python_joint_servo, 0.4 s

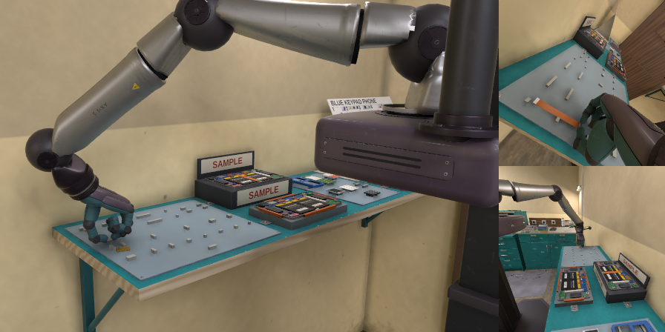R joints -36 84 10 46 142 -79 -33, 553 282 2, 0 0 -100, 0 -100 0, 1, tips 18 34 106, 19 57 108, 6 43 69, -10 40 61, -21 40 55. Torso joints 827. Base. Camera -255 677 355, 70 -68 -21, -69 -72 3
arm.servo_j([-0.622, 1.471, 0.171, 0.801, 2.470, -1.386, -0.584])
arm.gripper.move(0.001)
arm.move_thumb(0.018, 0.034, 0.106)
arm.move_index(0.019, 0.057, 0.108)
arm.move_middle(0.006, 0.043, 0.069)
arm.move_ring(-0.010, 0.040, 0.061)
arm.move_little(-0.021, 0.040, 0.055)
torso.move(0.827)
base.move(0.000, 0.000, 0.000)

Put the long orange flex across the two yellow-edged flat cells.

arm.servo_j([-0.614, 1.410, 0.181, 0.849, 2.466, -1.402, -0.586])
arm.gripper.move(0.000)
arm.move_thumb(0.018, 0.038, 0.104)
arm.move_index(0.019, 0.053, 0.106)
arm.move_middle(0.006, 0.044, 0.065)
arm.move_ring(-0.009, 0.041, 0.058)
arm.move_little(-0.021, 0.041, 0.052)
